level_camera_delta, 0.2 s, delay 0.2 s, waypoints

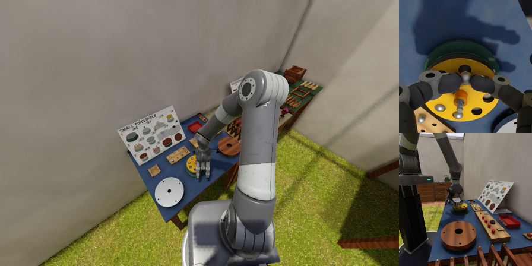R 23 824 450, 0 100 -1, -2 -1 -100, 11, tips 0 -18 158, 30 95 177, 0 17 159, -30 102 174. Base. Camera 1703, 0 75 66, 100 0 0

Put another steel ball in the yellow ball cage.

R501511500500500500489t500505497i500501499m500492496r500499501 B500500500
